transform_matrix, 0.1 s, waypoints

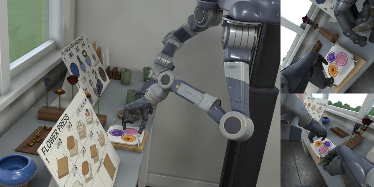R 331 3 84, -18 43 -88, 92 39 0, 3, tips 15 38 124, 24 56 125, 6 55 125, -10 40 66, -22 39 60. L 405 135 68, 10 23 -97, -92 39 0, 30, tips 15 -16 124, 15 -78 125, 6 -44 74, -10 -41 66, -21 -39 60. Base. Camera 534 1426 730, -10 -92 -37, -99 8 9
right matrix: -0.343 0.922 -0.182 0.331 0.814 0.388 0.431 0.003 0.468 0.000 -0.884 0.084; gripper: 0.003; thumb: 0.015 0.038 0.124; index: 0.024 0.056 0.125; middle: 0.006 0.055 0.125; ring: -0.010 0.040 0.066; little: -0.022 0.039 0.060
left matrix: -0.381 -0.919 0.098 0.405 -0.891 0.394 0.228 0.135 -0.248 -0.001 -0.969 0.068; gripper: 0.030; thumb: 0.015 -0.016 0.124; index: 0.015 -0.078 0.125; middle: 0.006 -0.044 0.074; ring: -0.010 -0.041 0.066; little: -0.021 -0.039 0.060
base: 0.000 0.000 0.000

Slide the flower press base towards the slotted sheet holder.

right matrix: -0.345 0.920 -0.184 0.330 0.812 0.391 0.434 -0.021 0.471 0.000 -0.882 0.121; gripper: 0.001; index: 0.024 0.055 0.125; ring: -0.009 0.041 0.066; little: -0.021 0.039 0.060
left matrix: -0.290 -0.954 0.070 0.427 -0.930 0.299 0.216 0.148 -0.227 -0.002 -0.974 0.072; gripper: 0.035; thumb: 0.015 -0.012 0.124; index: 0.015 -0.082 0.125; little: -0.021 -0.038 0.059
